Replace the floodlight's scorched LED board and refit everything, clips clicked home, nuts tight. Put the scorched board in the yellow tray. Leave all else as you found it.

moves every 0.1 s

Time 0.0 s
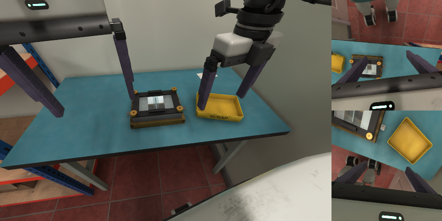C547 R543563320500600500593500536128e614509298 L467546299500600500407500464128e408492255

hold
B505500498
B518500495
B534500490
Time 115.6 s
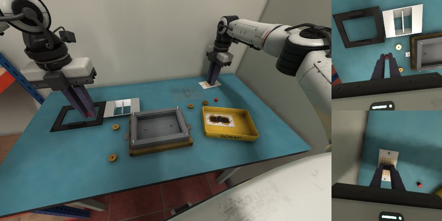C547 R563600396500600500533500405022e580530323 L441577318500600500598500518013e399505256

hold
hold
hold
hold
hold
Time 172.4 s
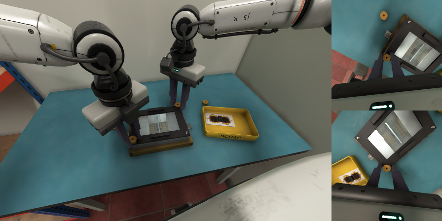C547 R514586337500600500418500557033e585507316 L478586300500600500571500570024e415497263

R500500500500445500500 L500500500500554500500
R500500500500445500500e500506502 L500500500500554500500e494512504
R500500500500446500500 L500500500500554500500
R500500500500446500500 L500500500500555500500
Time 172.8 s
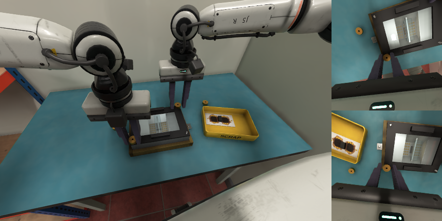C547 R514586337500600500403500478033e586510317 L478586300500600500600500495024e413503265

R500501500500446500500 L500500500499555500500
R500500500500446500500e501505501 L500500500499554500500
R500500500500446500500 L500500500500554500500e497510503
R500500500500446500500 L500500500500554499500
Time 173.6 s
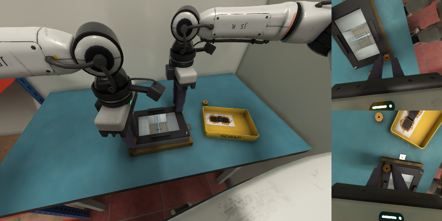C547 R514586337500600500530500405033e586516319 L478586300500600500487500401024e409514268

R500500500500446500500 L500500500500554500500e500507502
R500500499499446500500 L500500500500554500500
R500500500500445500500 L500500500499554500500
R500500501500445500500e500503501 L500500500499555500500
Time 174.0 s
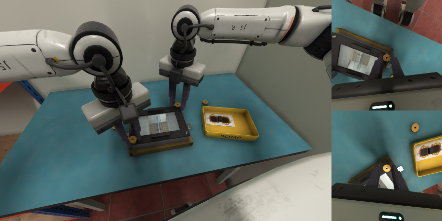C547 R514586337500600500591500458033e587519319 L478586300500600500418500442024e409518269

R500500500500446500500 L500500500500555500500
R500500500500446500500 L500500500500554500500
R500500500500446500500 L500500500500554500500
R500500500500446500500e499502501 L500500500500554500500e501505501
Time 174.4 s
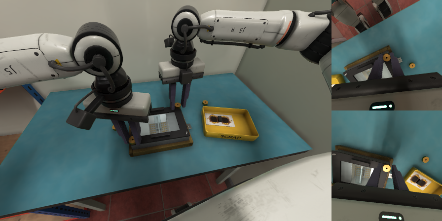C547 R514586337500600500592501538033e587521320 L478586300500600500402500521024e408522270

R500500500500449500481 L500500500500551500510
R500500500500466500500 L500500500500534500500
R500500500500490500500 L500500500500511500500
R500500500501519500500 L500500500500481500500
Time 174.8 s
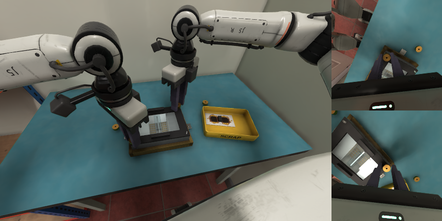C547 R514586337500600499563501577024e587522320 L478586300500600500424500565033e409523271

R500500500501542499500 L500500500500457500500
R500500500500553499500e499494499 L500500500500447500500
R500500500500555500500 L500500500500446500500e501490498
R500500500500554500500 L500500500500446500500
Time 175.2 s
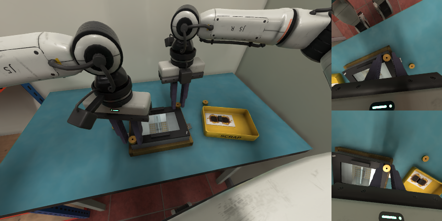C547 R514586337500600500599500516023e587519320 L478586300500600500400500499034e409520270

R500500500500554500500 L501500500500446500500
R500500500500555500500e500494499 L500500500500446500500
R500500500500555500500 L500500500500445500500
R500500500500554500500 L500500500500445500500
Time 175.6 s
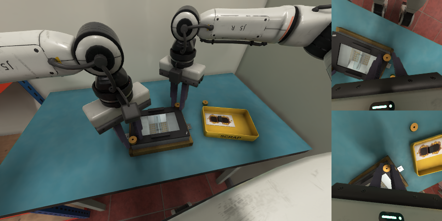C547 R514586337500600500584500447023e587518319 L478586300500600500426500433034e409517269

R500500500500554500500e500494498 L500500500500446500500
R499500500500554500500 L500499500500446500500e501488496
R499500500500554500500 L500500500500446500500
R499500500500555500500 L500500500500446500500
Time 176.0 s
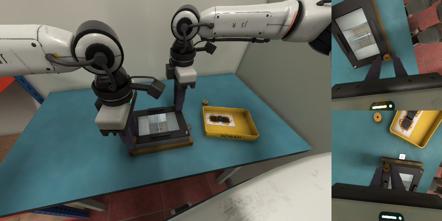C547 R514586337500600500508500400023e586515319 L478586300500600500510500400034e410512268

R499500500500555500500e499494499 L500500500500446500500
R500500500500554500500 L500500500501446500500
R500500500500554500500 L500500500501445500500
R500500500500554500500e498492498 L500500500500445500500e504486496
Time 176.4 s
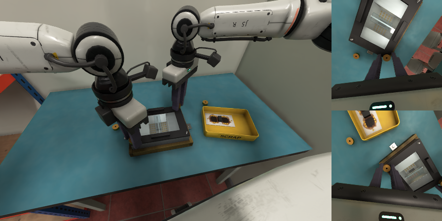C547 R514586337500600500440500420023e586513318 L478586300500600500573500432034e411508267

R499500500500554500500 L500500500500446500500
R500500500500555500500 L500500500500446500500
R500500501500555500500 L500500500500446500500
R500500501500554500500e497491497 L500500500500446500500
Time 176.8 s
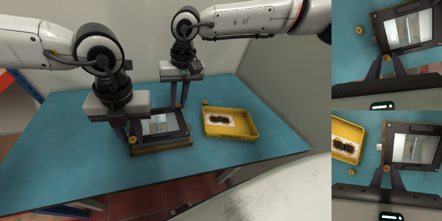C547 R514586337500600500400500500023e586511317 L478586300500600500598500518034e413502265

R500500501500554500500 L500500500500446500500e508484494
R500500501500555500500 L500500500500446500500
R500500501500555500500 L500500500500446500500
R500500500500554500500 L500500500500445500500
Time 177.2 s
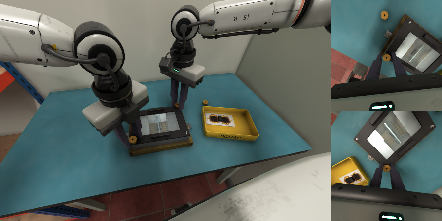C547 R514586337500600500425500567023e585506316 L478586300500600500562500579034e417495263

R500500500500551500510 L500500500500449500480
R500500500500534500500e497493498 L500500500500467500500
R500500500500514500500 L500500500500486500500
R500500500500504500500 L500500500500496500500
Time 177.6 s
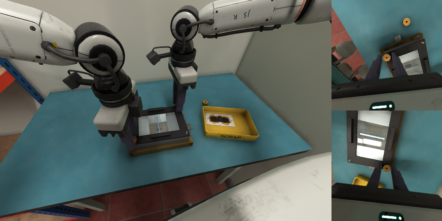C547 R514586337500600500477500597031e584504315 L478586300500600500506500600034e419491261

hold
hold
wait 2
R500500500500477500500 L500500500500523500500
R500500500500454500500 L500500500500546500500
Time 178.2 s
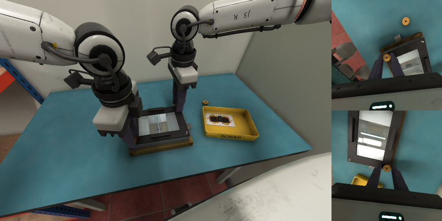C547 R514586337500600500466500594033e584505315 L478586300500600500518500598024e418492262

R500501500500446500500 L500500500500554500500
R500500500500446500500e501506502 L500500500500554500500
R500500500500445500500 L500500500500554500500
R500500500500445500500 L500500500500554500500e494513505
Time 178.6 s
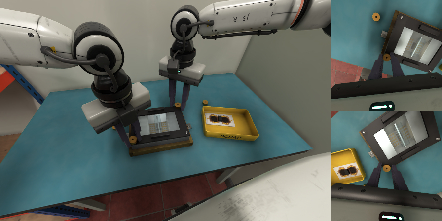C547 R514586337500600500408500538033e585508317 L478586300500600500584500554024e414499264

R501500500500446500500 L500500500500555500500
R500500500500446500500 L500500500500555500500
R500500500500446500500 L500500501500554500500
R500500500500446500500e501504501 L500500501500554500500
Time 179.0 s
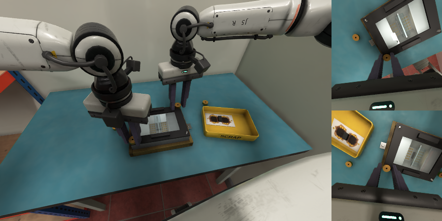C547 R514586337500600500409500458033e586512318 L478586300500600500597500475024e412506266

R500500500500446500500 L500500501500554500500
R500500500500445500500 L501500500500554500500e498509503
R500500501500445500500 L501500500500554500500
R500500500500446500500 L501500500500555500500
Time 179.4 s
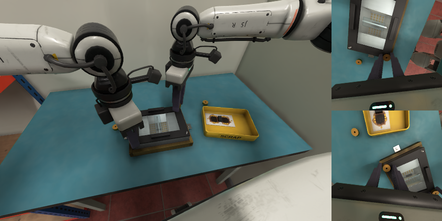C547 R514586337500600500470500405033e586514318 L478587300500600500547500412024e410510268

R500500500500446500500e501505501 L501500500500555500500
R500501500499446500500 L501500500500554500500
R500500500499446500500 L501500500500554500500
R500500500500446500500e501504501 L501500500500555500500
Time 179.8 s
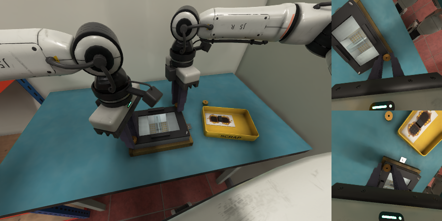C547 R514586337500600500549500413033e586517319 L478586300500600500467500406024e409516269

R500500500500445500500 L501500500500555500500
R500500500500445500500 L501500500500554500500e499506501
R501500500500446500500 L501500500500554500500
R500500500500446500500e499503501 L501500500500555500500
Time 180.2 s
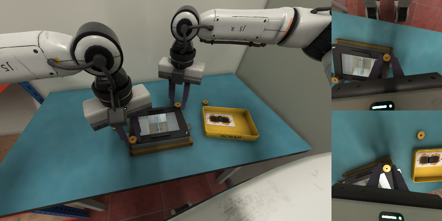C547 R514586337500600500597500477033e587519320 L478586300500600500408500460024e409519270

R500500500500446500500 L501500500500555500500
R500500500500446500500 L500500500500554500500
R500500500500446500500e499503501 L500500500500554500500
R500500500500449500481 L500500500500551500510
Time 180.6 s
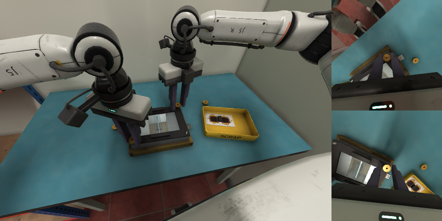C547 R514586337500600500583500556033e587521320 L478587300500600500409500541024e408523270

R500500500500466500500 L500500500500534500500
R500500500500489500500 L500500500500511500500
R500500500500517500500 L500500500500481500500
R500500500500539500500 L500500500500457500500e499493498
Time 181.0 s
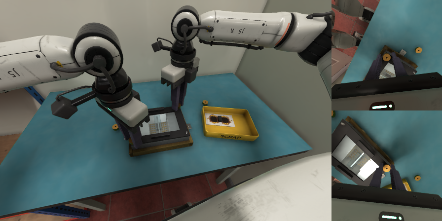C547 R514586337500600500571500570023e587522320 L478587300500600500417500556034e409524271

R500500500500548500500e499494499 L500500500500447500500
R500500500500550500500 L500500500500446500500
R500500500500550500500 L500500499500446500500
R500500500500550500500 L500500499500445500500
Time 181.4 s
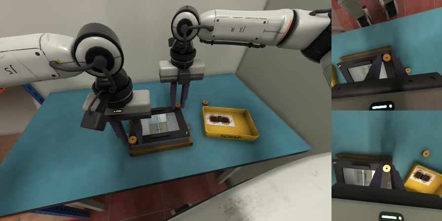C547 R514586337500600500600500504023e587520320 L478587300500600500402500478034e409520270

R500500500500550500500e499494499 L500499500500445500500e500490497
R500500500500549500500 L500500500500446499500
R500500500500549500500 L500500500500446499500
R500500500500550500500 L500500500500446500500
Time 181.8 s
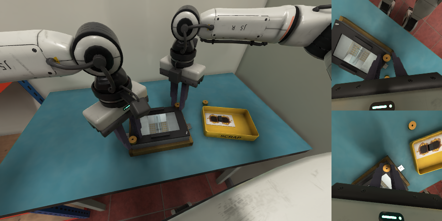C547 R514586337500600500575500434023e587518319 L478586300500600500450500413034e409516269

R499500500500550500500e499493499 L500500500500446500500e503488498
R499500500500550500500 L500500500500445500500
R499500500500550500500 L500500500500445500500
R499500500500550500500 L500500500500446500500
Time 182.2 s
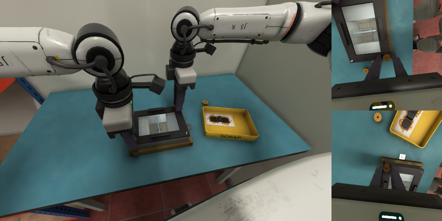C547 R514587337500600500519500402023e586516319 L478587300500600500520500402034e410512268

R499500500500549500500e499493498 L500500501500446500500e503488496
R499500500500549500500 L500500500500446500500
R499500500500550500500 L500500500500446500500
R499500500500550500500 L500500500500446500500
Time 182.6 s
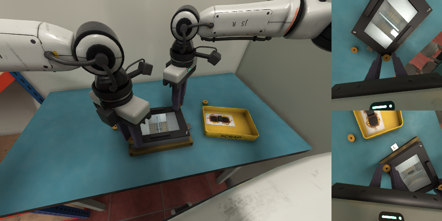C547 R514586337500600500439500421023e586513318 L478586300500600499591500458034e411507267

R499500501500548500500e499492498 L500500500501446500500
R500500501500546500500 L500500500500446500500
R500500501500544500500 L499500500500446500500e507484495
R500500501500542500500 L500500500500445500500
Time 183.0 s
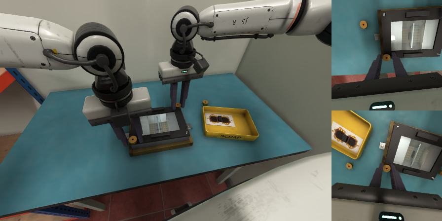C547 R514586337500600500404500472023e586511317 L478586300500600500596500528034e414501265

R500500501501540500500 L501500500500445500500
R500500501501537500500 L500500500500446500500
R500500501500535500500 L500500500500446500500
R500500501500535500500e498493498 L500500500500449500480
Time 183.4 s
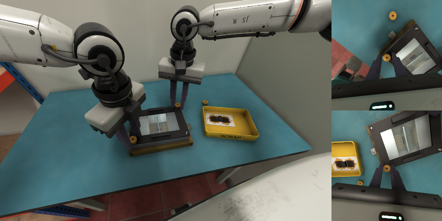C547 R514586337500600500407500536023e585509317 L478586300500600500535500594034e417494263

R500500501500534500500 L500500500500467500500
R500500500500533500500 L500500500500486500500
R500500500500532500500
R500500500500532499500
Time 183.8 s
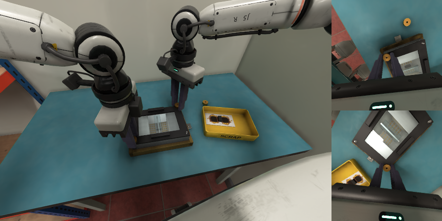C547 R514586337500600500435500576023e585507316 L478586300500600500504500600024e419492262

R500500500500532499500
R500500500500529500500
R500500500500519500500
hold
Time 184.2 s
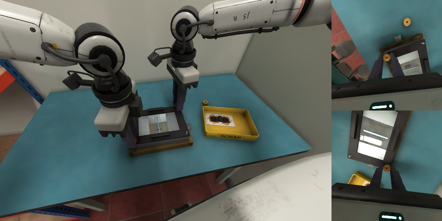C547 R514586337500600500468500595023e584506316 L478586300500600500504500600024e419492262

hold
hold
R500500500500501500512
hold
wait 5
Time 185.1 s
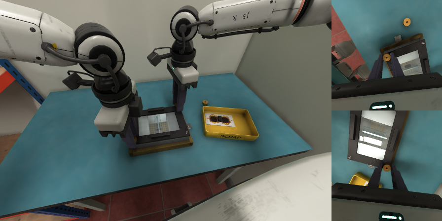C547 R514586337500600500470500595035e584505316 L478586300500600500504500600024e419492262

hold
R500496500e500495498 L500500500500511500500
R500489500500499500500 L500500500500531500500
R504485503500489500500 L500500500500545500500
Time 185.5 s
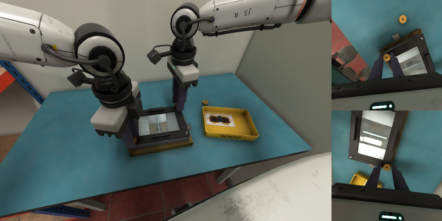C547 R514584337500600500470500595035e584504315 L478587300500600500526500597024e417494262

R511485507500473500500 L500500500500549500500
R516488509500461500504 L500500500500549500500
R519493510500455500500 L500500500500550500500
R519496511500453500500 L500500501500550500500
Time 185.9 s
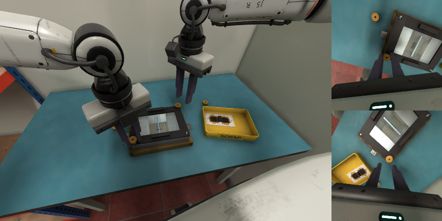C547 R519579340500600500432500573035e590507314 L478587300500600500579500561024e414500265

R520498511500453500500e514508497 L500500501500549500500e497510504
R520498511500453500500e513506496 L500500501500549500500
R519499511500453500500 L500500501500550500500
R519500511500453500500 L500500501500550500500
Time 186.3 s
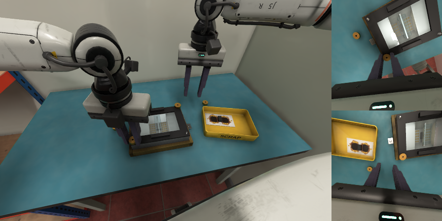C547 R529578346500600500400500502039e596510313 L478587300500600500598500480024e411505266

R519501511500453500500 L501500501500550500500
R519502511500453500500 L501500501500550500500
R519504511500453500500e510507496 L501500501500549500500
R519506512501453500500e509506496 L501500501500549500500
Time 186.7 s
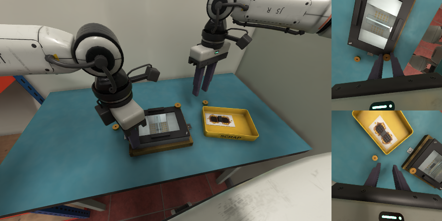C547 R536579350500600499418499443039e601515311 L478587300500600500565500424024e410511268

R519508511501453500500e510509496 L501500501500550500500
R519514510500454500500e509511497 L501500500500550500500
R518523510500456500500e508512498 L501500500500550500500
R514526508500466500500 L501500500500549499500
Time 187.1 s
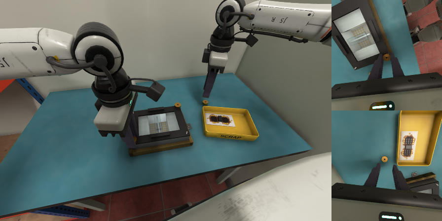C547 R545585355500600500482500402039e605519310 L477586300500600500486500401024e409515269

R508524504500481500500 L501500500500547499500
R503517502500492500500 L501500500500545500500e499505501
L501500500500543500500
R500501500 L501500500500541500500
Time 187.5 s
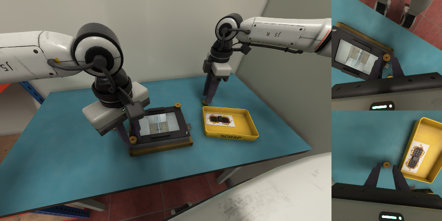C547 R548593357500600499500499400039e606522310 L478587300500600500427500432024e409518269

L501500500500539500500
L501500500500538500500
L501500500500537500500
L500500500500535500500
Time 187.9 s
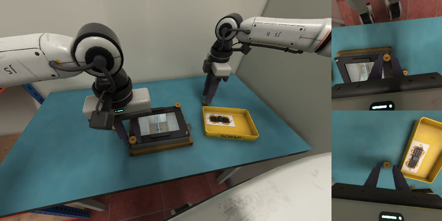C547 R547593357500600500500500400039e606522310 L478587300500600500402500482024e409521270

L500500500500534500500
L500500500500533500500
L500500500500533500500e500501500
L500500500500533500500
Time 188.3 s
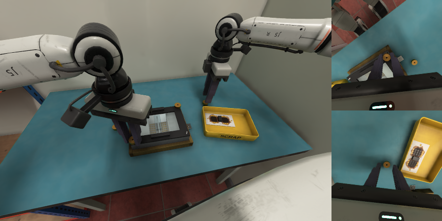C547 R547593357500600500500500400039e606522310 L478587300500600500403500524024e408522270

L500500500500532500500
L500500500500524500500
L500500500500512500500
hold
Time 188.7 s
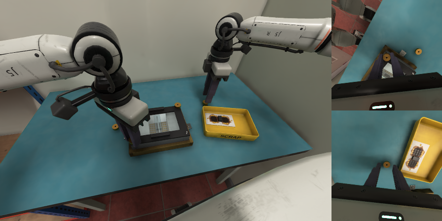C547 R547592357500600500500500400039e606522310 L478586300500600500419500559023e408523270

hold
L500500500500502500513
hold
hold
hold
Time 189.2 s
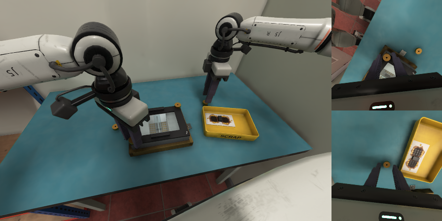C547 R547592357500600500500500400039e606522310 L478586300500600500420500560036e408523270

hold
hold
R500502500 L500499500
R500509500 L500492500500499500500
R500517500501500499500 L499486501500496500500
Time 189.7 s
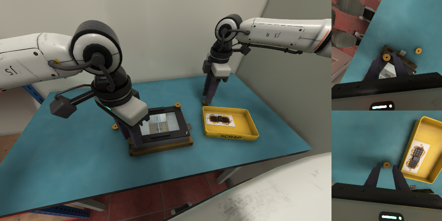C547 R547594357500600500500500400039e606523310 L478585300500600500420500560036e409523270

R501518500 L494484505500481500500
R500515500500500500474 L489486509500464500504
R500509500 L488490512500456500500
L488494512499454500500e497488495
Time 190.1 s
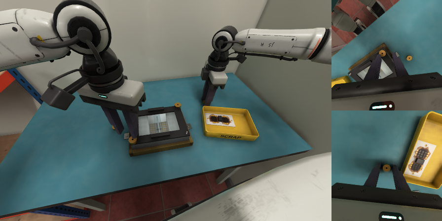C547 R547601356500600500500500400039e606525310 L474579303500600500402500519036e407519269

L487497513500453500500e497489495
L486498513500453500500
L486499512500453500500
L487499513500453500500
